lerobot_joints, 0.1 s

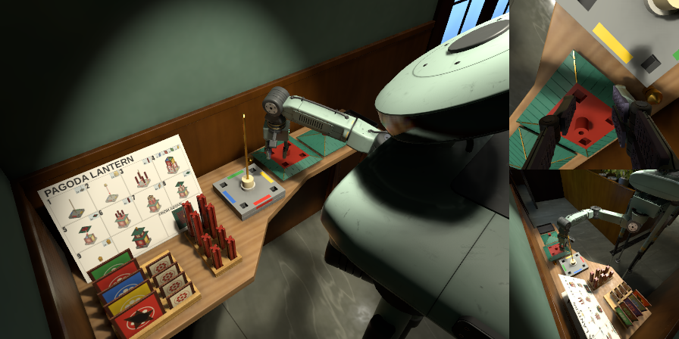R joints 75 86 -80 94 76 -96 73, 732 -293 114, 13 -15 -98, 83 56 2, 44. Torso joints 606. Base. Camera 56 422 889, 56 -50 -66, -69 -73 -4
{"j1.pos": 74.7, "j2.pos": 86.0, "j3.pos": -80.5, "j4.pos": 94.4, "j5.pos": 76.0, "j6.pos": -95.7, "j7.pos": 73.3, "grip.pos": 36, "t1.pos": 606.1, "forward.pos": 0.0, "left.pos": 0.0, "turn_left.pos": 0.0}

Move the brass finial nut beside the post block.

{"j1.pos": 65.7, "j2.pos": 86.3, "j3.pos": -80.2, "j4.pos": 80.1, "j5.pos": 77.7, "j6.pos": -96.1, "j7.pos": 76.2, "grip.pos": 36, "t1.pos": 603.8, "forward.pos": -0.2, "left.pos": 0.0, "turn_left.pos": 0.0}
